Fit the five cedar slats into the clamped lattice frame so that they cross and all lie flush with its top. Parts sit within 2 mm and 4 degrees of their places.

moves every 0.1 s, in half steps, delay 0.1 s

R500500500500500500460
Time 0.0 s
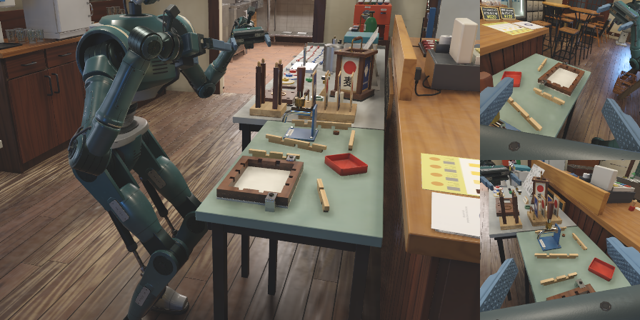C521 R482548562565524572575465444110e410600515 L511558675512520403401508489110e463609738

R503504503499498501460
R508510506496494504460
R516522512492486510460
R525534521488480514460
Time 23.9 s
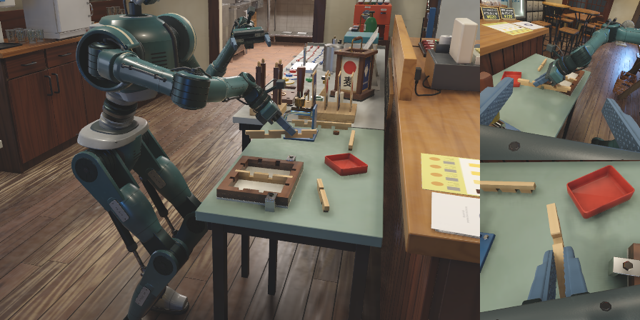C521 R540616600570571507510500401011e471564532 L511558675512520403401508489110e463609738

R471502459500462500500e443476438
R469500458499462501500
R468502459499462501500
R468500459499462501500
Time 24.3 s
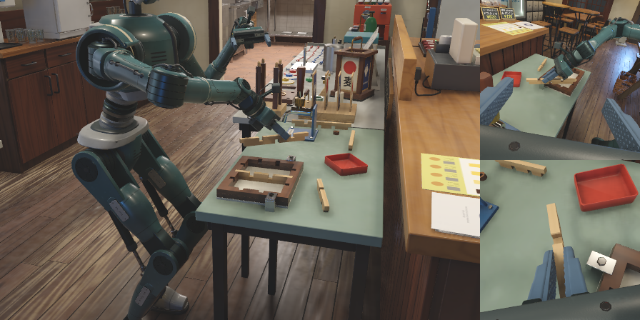C521 R533617591566571526537500407011e459560518 L511558675512520403401508489110e462609738

R467502457500462503500
R465500459500460503500e453454470 Le501500501
R466500460499462501500e459454478
R471500462499466501500e465466483 Le501500501
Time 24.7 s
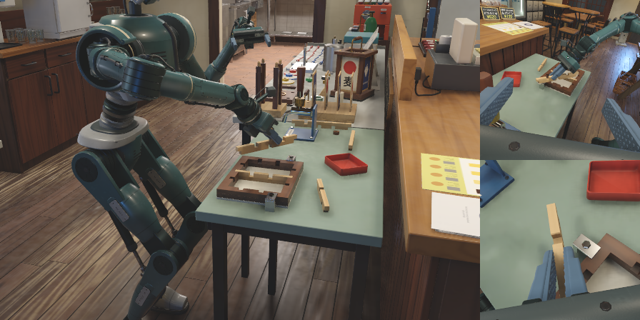C521 R526616583556571543561500421011e447553510 L511558675512520403401508489110e462609738

R471500462499466501500e460496480
R465498462500462500500e456530478
R461504460501460501500
R462500459501460501500
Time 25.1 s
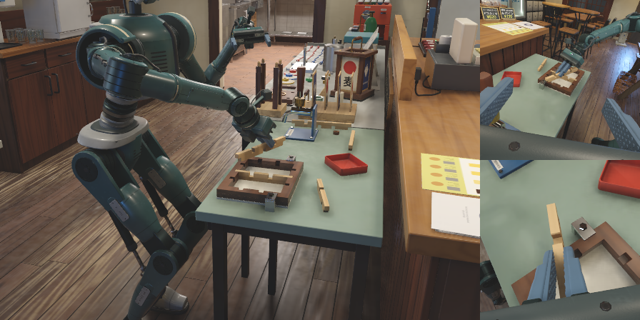C521 R520616574544571555579500438011e438551506 L511558675512520403401508489110e462609738

R464502460500460500500
R462506459500460500500
R468516465500466500500
R476526471500472500500
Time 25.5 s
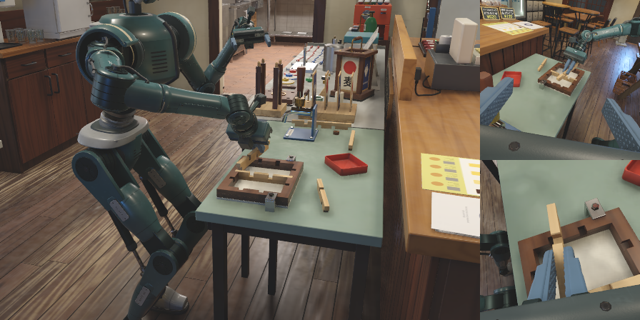C521 R512618564525571566593500464011e431558503 L511558675512520403401508489110e462608737

R485528481500482500500
R495520491
R499512499
R500504500
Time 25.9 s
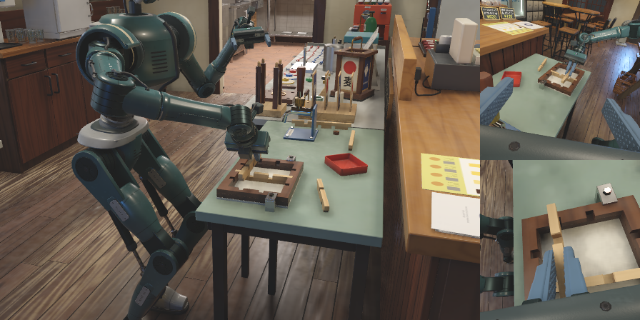C521 R510622562520571568596500472011e431560503 L511558675512520403401508489110e462608737

hold
hold
R496508496500500506500
R495518494499502511500
R496518496501502513500
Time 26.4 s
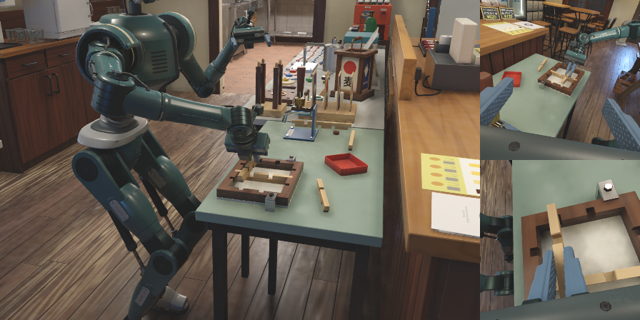C521 R509623561518571568596502472011e431560503 L511558675512520403401508489110e462608737

R497512500501500510500
R501506504501500507500
R502504509501500507500
R502502509503500506500
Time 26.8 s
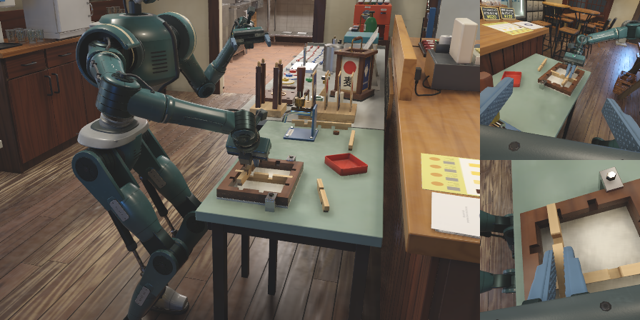C521 R509626561514572568595509471011e433561504 L511558675512520403401508489110e462608737

R502502509504500504500
R503504503506500503500
R501508501507500505500
R500514500504502504500
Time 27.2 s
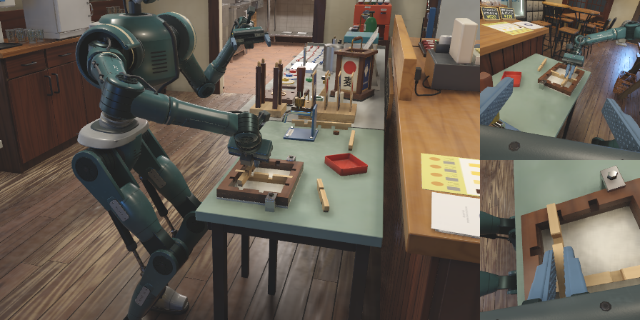C521 R509626562511570570595514472011e435562505 L511558675512520403401509489110e462608737

R501518499
R506512497500502500500
R512508495
R513504496
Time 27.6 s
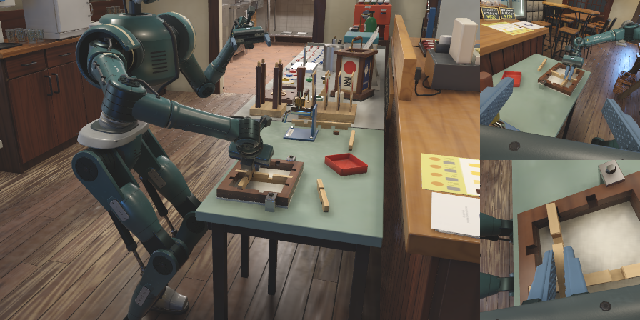C521 R510629562511569572594515471011e436564506 L511558675512520403401509489110e462608737

R510502496
R509502498499500496500
R507502496499498493500
R503504497496498487500
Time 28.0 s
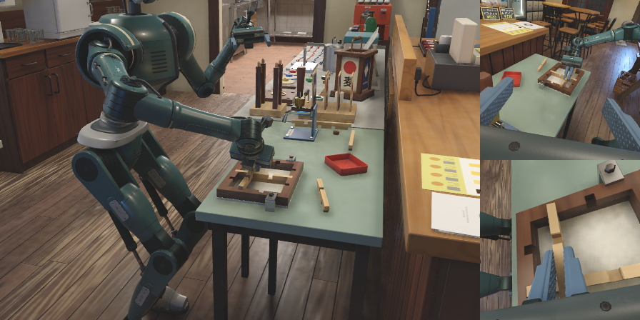C521 R510629562510569572595516472011e437564506 L511558675512520403401509489110e462608737

R501506499495500483500
R500508500494502481500
R500506500496500484500
R500508500498500491500
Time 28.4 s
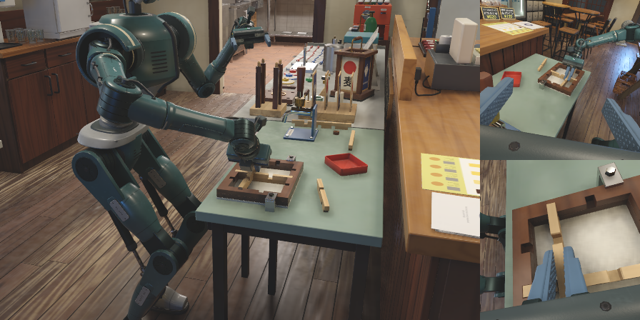C521 R510630562518570569596504471011e434564505 L511558675512520403401508489110e462608737

R500508500
R500506500
hold
hold
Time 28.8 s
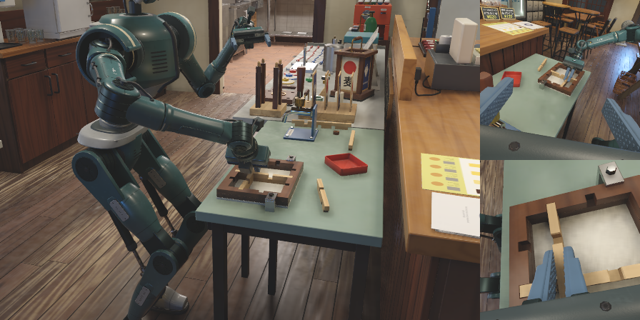C521 R510631562520570569596501471011e433565504 L511558675512520403401508489110e462608737

R500502500500500500515
hold
hold
hold
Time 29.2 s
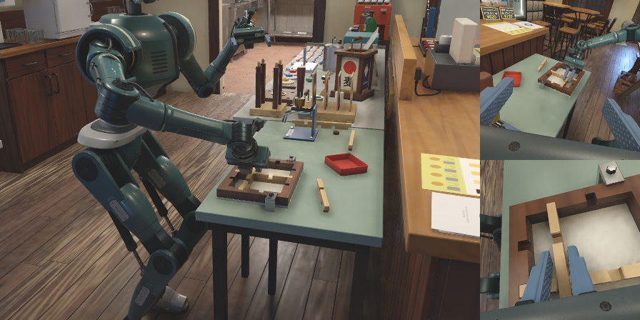C521 R510632562520570569596501471025e433565504 L511558675512520403401508489110e462608737

R499496499500500500510
R499486496
R499470493
R498444489e490470492
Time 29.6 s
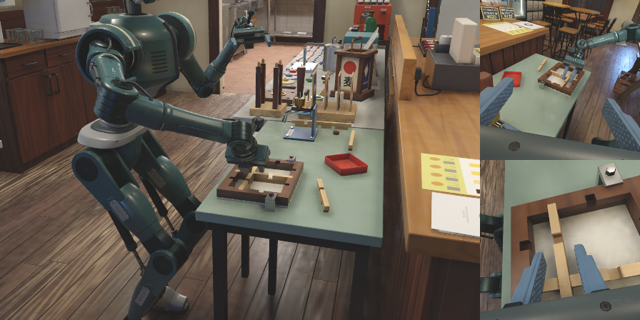C521 R510630561520570569596502471036e432565504 L511558675512520403401508489110e462608737

R496420484
R495416483
R494426484
R496448490
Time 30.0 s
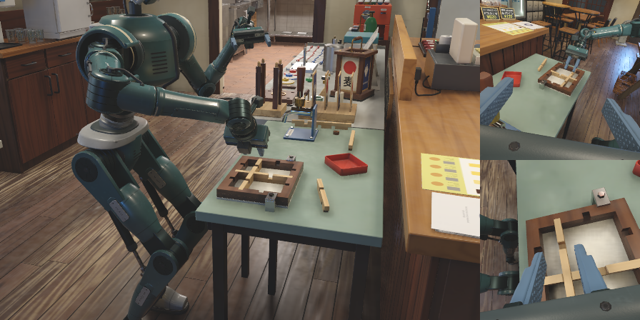C521 R509612557520570569596501471036e427557502 L511558675512520403401509489110e463609738

R497468494
R500484497
hold
hold
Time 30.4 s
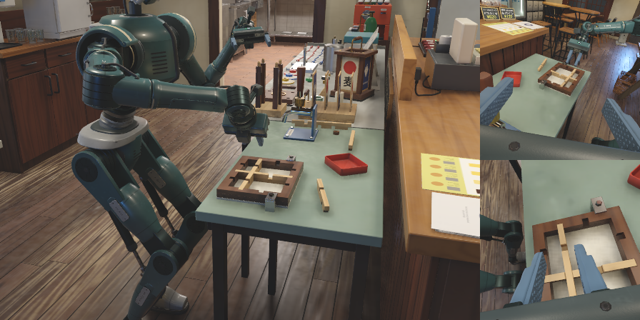C521 R509608557520570569596501471036e427556502 L511558675512520403401509489110e463609738

R500502500
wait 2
B500499500
B502496500
B504491500
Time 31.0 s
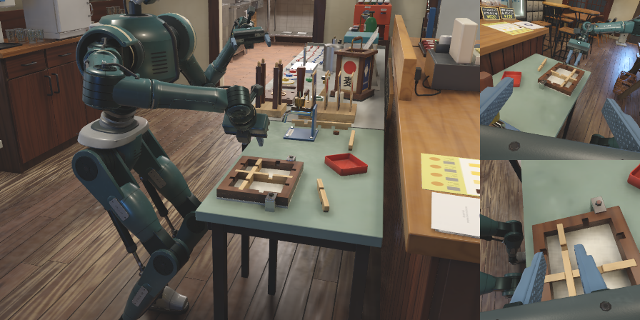C521 R509608556520570569596501471036e427556502 L511558675512520403401508489110e462609738

B507486500
B508481500
B510477500
B512473500
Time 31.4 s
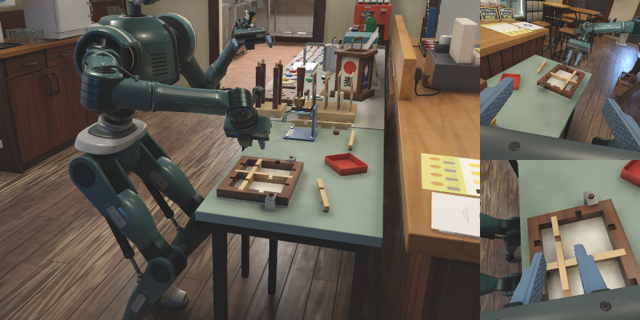C521 R510608550520570569596501471036e428556496 L512558668512520403401508489110e463609732

B514470500
B514467500
B515465500
B516463500
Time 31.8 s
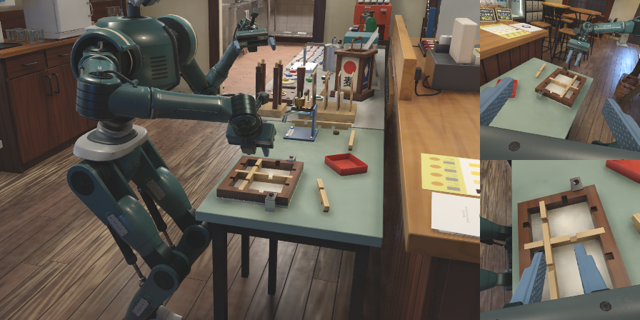C521 R512608535520570569596501471036e429556483 L514558654512520403401508489110e465609718

B517462500
B518461500
B517461500
B516462500
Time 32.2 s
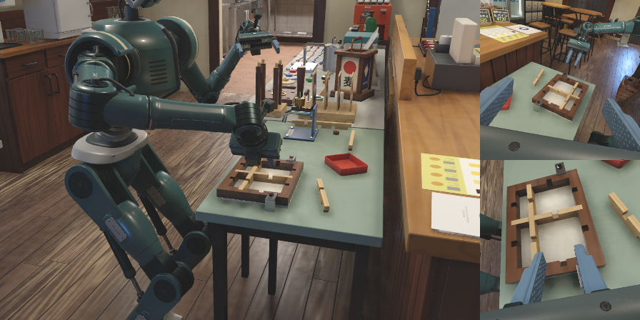C521 R514608518520570569596501471036e432556465 L517558636512520403401508489110e467609701

B516464500
B515466500
B514469500
B512472500
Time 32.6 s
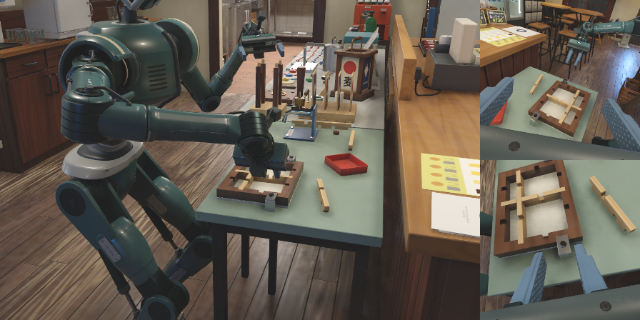C521 R516608501519570569596502471036e434556448 L519558620512520403401508489110e470609684

B511476500
B509480500
B507484500
B505488500
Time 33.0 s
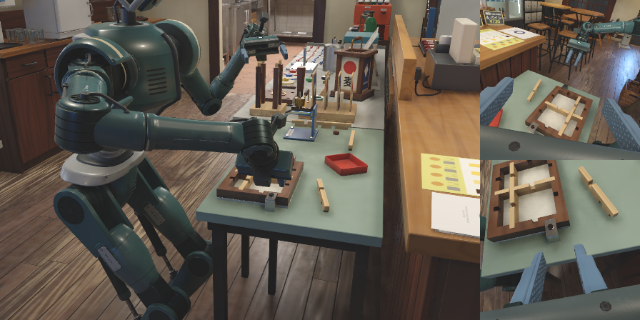C521 R518608490520570569596502471036e436556435 L520558609512520403401508489110e471609671

B503493500
hold
hold
R512502510501498499500
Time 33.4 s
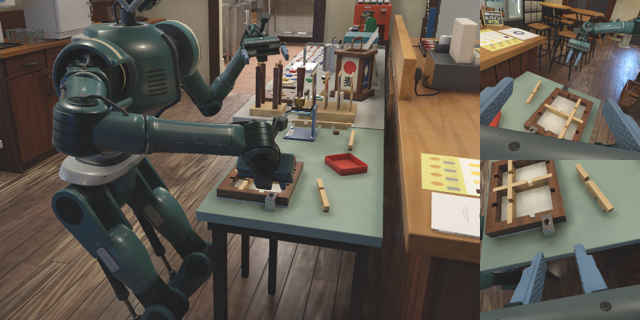C521 R518608488520570569596501471036e436556433 L521558607512520403401508489110e472609669

R526504522501494499500
R549510542504490499500
R568512557506486497500
R580514567509484498500
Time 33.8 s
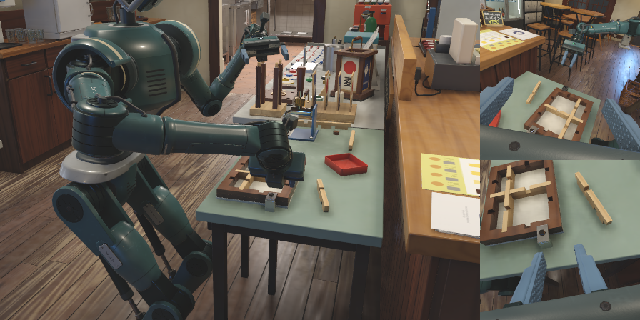C521 R525610494516568572597501477036e443557436 L521558607512520403401509489110e472609669

R585514572509484498500
R584518575509484498500
R580522573507484496500
R566530567506486497500
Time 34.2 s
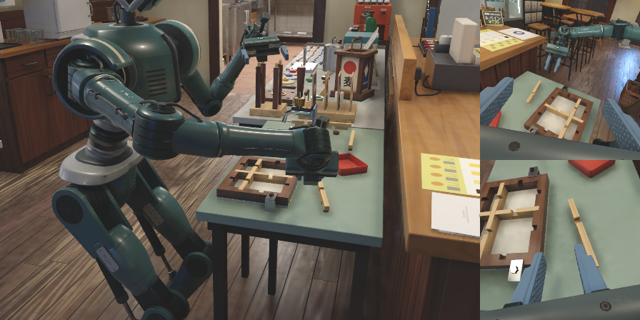C521 R543613509508563577599501489036e465563448 L521558607512520403401508489110e472609669

R550534557504490499500e563520572
R531530540
R515524522501498499500
R505514509
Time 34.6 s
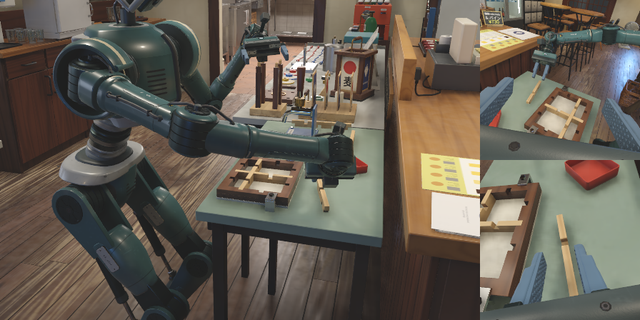C521 R552620520504561579600500495036e478568462 L521558607512520403401508489110e472609669

hold
R500500500
hold
hold
hold
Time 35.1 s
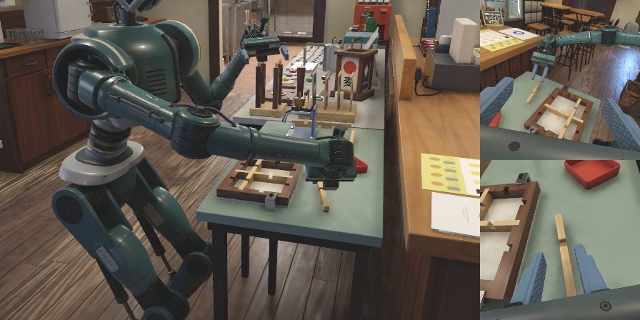C521 R552621520504560580600500496036e479569464 L521558607512520403401508489110e472609669

R501506507
R504516516
R503530524
R504538526
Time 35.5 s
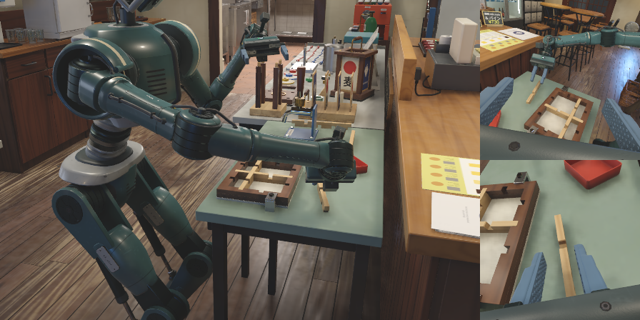C521 R553623523504560580600500496036e480570465 L521558607512520403401508489110e472609669

R502540520
R502534511
R501524504
R501514501
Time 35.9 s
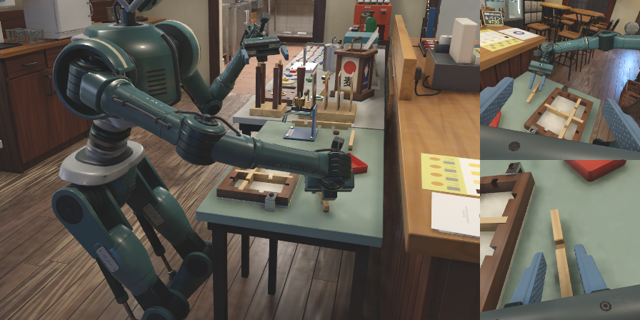C521 R553631526504560580600500496036e481574469 L521558607512520403401508489110e472609669

R500508500
hold
hold
R500500500500500500464
hold
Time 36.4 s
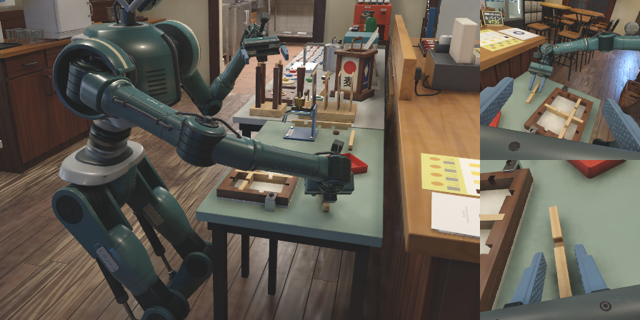C521 R553632526504560580600500495036e481575470 L521558607512520403401508489110e472609669

hold
hold
hold
hold
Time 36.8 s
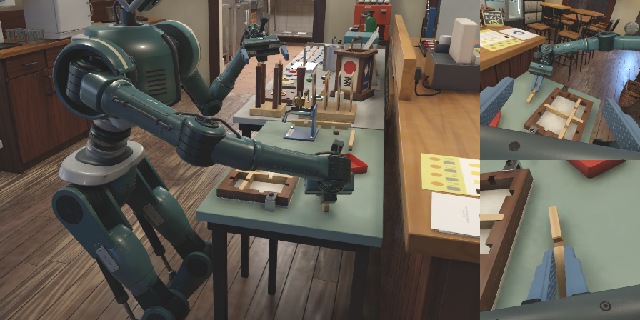C521 R553632526504560580600500495011e481575470 L521558607512520403401508489110e472609669

hold
hold
R500490500
R499476499
R499454499500502500500
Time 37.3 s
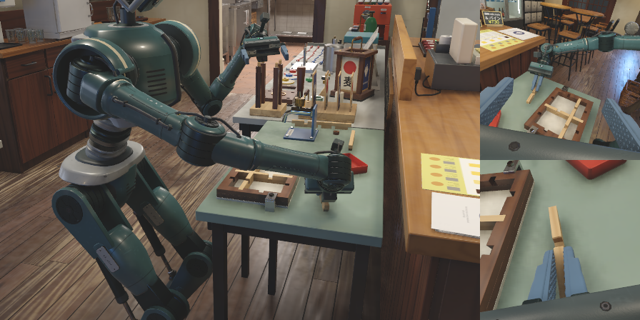C521 R553630526504560580600500495011e481574469 L521558607512520403401508489110e472609669

R497440500500506500500
R491438505500516500500
R483448511500528500500
R475464512500536500500
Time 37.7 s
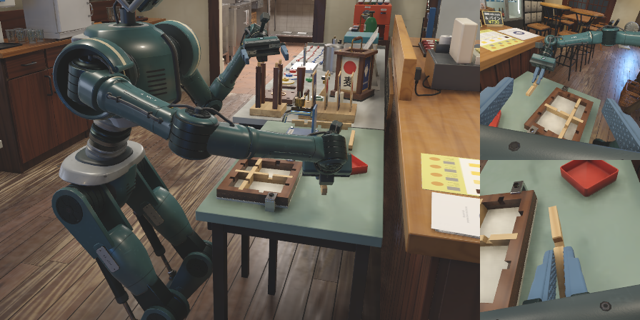C521 R552619527510561579599500487011e478569463 L521558607512520403401508489110e472609669

R474480513500538500500
R474492513500538500500e466458460
R474498513501538499500
R474500513501538499500
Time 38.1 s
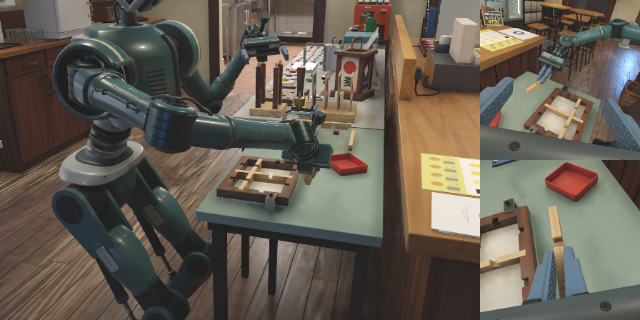C521 R546615530534561572590500457011e468559450 L521558607512520403401508489110e472609669

R474500513500538500500
R478498512500534500500
R481498512501526499500
R483498508503524500500e536372581
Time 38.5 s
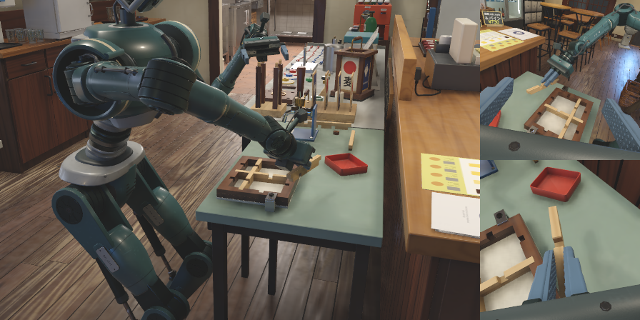C521 R541615533549560563579500439011e469544452 L521558607512520403401508489110e472609669

R483498502501526501500e525410569
R486498499500526500500e512450543
R484502504499524499500e507478526
R481500509500528500500e510482526
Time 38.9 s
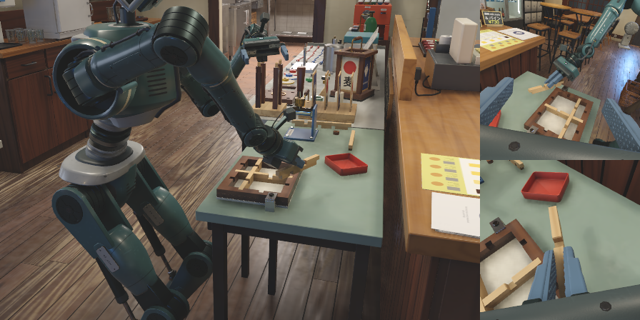C521 R537615533559560554567500426011e474525465 L521558607512520403401508489110e472609669

R474502510500534500500e515484535
R473500509501538499500e517492531
R470502509503540500500e517508522
R470500509503540500500e519524512
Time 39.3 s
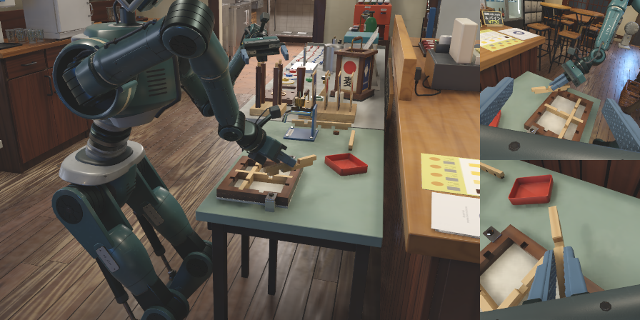C521 R531615535572560535543500410011e478522472 L521558607512520403401508489110e472609669

R470500509500540500500e522536510
R470500509500540500500e527548508
R467502508501540499500e529554514
R467500508501540499500e532544533
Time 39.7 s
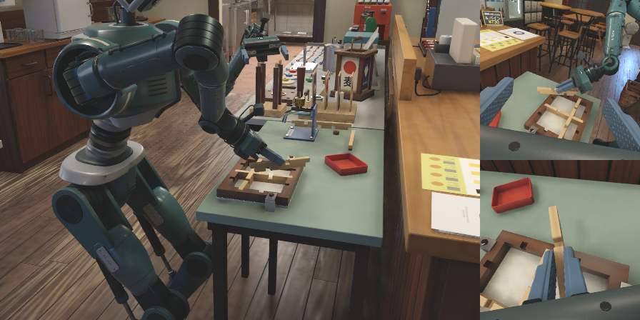C521 R525615537578561515519500402011e481528473 L521558607512520403401508489110e472609669

R467502508501538499500
R468502510501540499500
R467508508500540500500
R470516506500536500500
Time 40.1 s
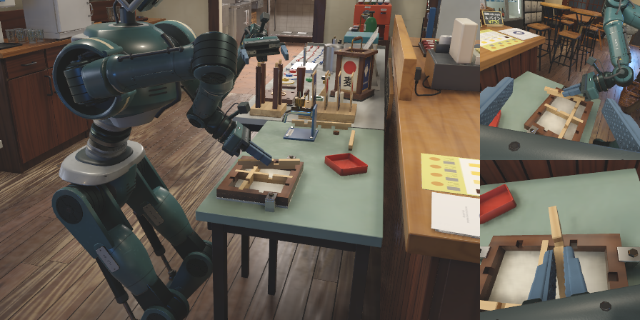C521 R518615538580560492491500400011e488537482 L521558607512520403401508489110e472609669

R473526506501530499500e522538556
R481526503501520499500e513526547
R491520502500512500500e509514524
R497512500e504506507
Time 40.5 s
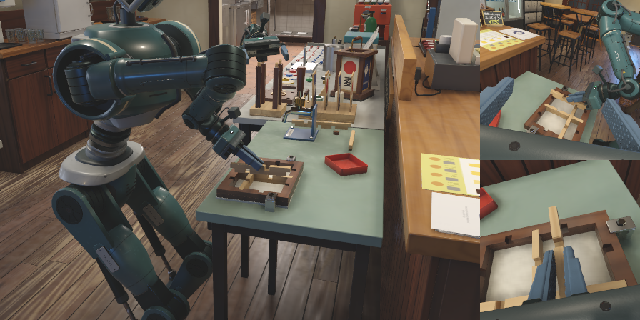C521 R513620539577560477472500404011e493544493 L521558607512520403401508489110e472609669

R500506500
hold
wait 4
R501500499
hold
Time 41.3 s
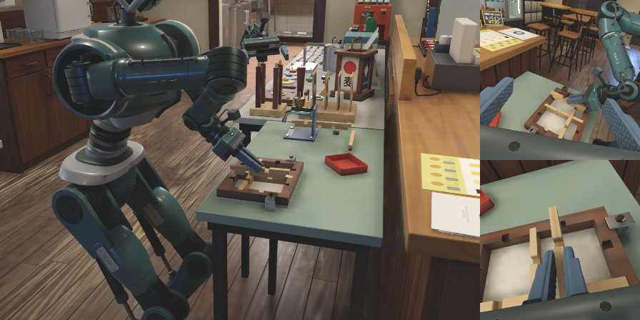C521 R513621539576560477471500404011e493545494 L521558607512520403401508489110e472609669

hold
hold
R499504499503500503500
R497508497505500506500
R494512497507500507500
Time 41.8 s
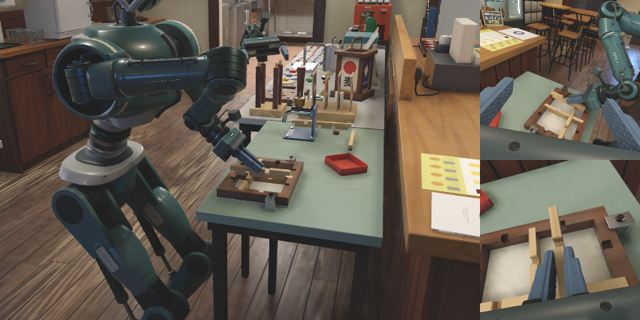C521 R513621539576561477471500404011e493545493 L521558607512520403401508489110e472609669

R494512497508500506500
R497510497508500503500
R500510497508500500500
R504506499507500499500
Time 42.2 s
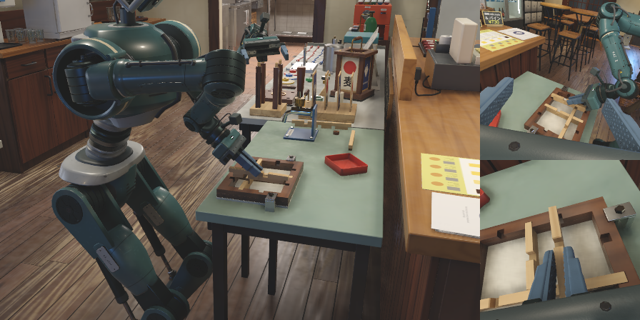C521 R512624538573565481471505405011e492546490 L521558607512520403401508489110e472609669

R507504499506498497500
R509502498504500496500
R507502496504500496500
R504506496505500493500
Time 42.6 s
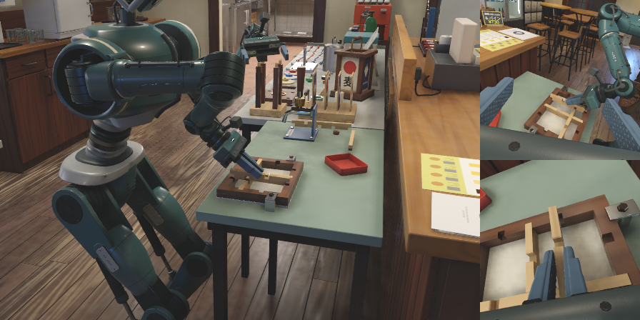C521 R513625538575565484471510405011e492547487 L520558607512520403401509489110e472609669

R503510497506500492500
R501516499
R500518497501502499500
R499514493500504500500
